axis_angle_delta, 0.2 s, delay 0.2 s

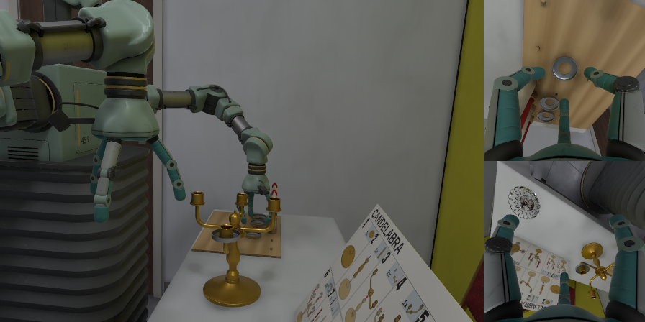R 329 -328 309, 0 0 -100, 0 100 0, 142, tips 0 -82 147, 71 41 147, -71 41 147. L 493 304 77, -1 0 -100, -68 -73 0, 69, tips 0 43 146, 37 -21 147, -37 -21 146. Base. Camera 551 -845 464, -9 98 -17, 99 10 4

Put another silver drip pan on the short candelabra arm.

right position: 0.0 0.0 0.0
left position: 0.0 -0.1 -0.3; rotation: -0.41 -0.84 0.35 0.1; gripper: 7.0; thumb: 0.0 0.0 0.0; index: 0.0 0.0 0.0; middle: 0.0 0.0 0.0
base: 0.0 0.0 0.0
